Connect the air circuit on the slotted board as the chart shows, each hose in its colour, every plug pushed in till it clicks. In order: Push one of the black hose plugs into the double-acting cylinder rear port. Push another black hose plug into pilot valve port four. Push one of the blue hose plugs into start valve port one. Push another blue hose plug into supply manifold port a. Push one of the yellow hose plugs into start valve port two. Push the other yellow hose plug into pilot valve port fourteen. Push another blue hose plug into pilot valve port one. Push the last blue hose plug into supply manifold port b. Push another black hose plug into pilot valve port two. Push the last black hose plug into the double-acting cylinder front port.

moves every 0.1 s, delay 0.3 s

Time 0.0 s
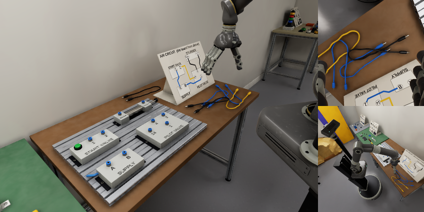C530 R578591505500600500402500478152t500408676i530590678m500590678r470590678e610473425

hold
B500500503
B500500511
B500500523
B500500535
R498500499 B500500545
B500500554
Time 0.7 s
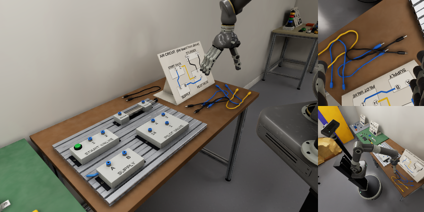C530 R573591503500600500403500475152t500408676i530590678m500590678r470590678e608473425

B500500561
B500500567
B500500572
B500500575
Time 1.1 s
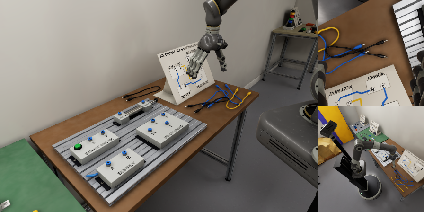C530 R548591491500600500410500457152t500408676i530590678m500590678r470590678e598473421

B500500577
B500500576
B500500573
B500500569
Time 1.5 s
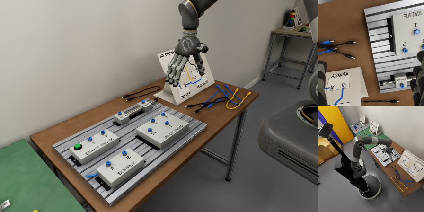C530 R520591470500600500422500437152t500408676i530590678m500590678r470590678e585473413

B500500563
B500500556
B500500548
B500500538
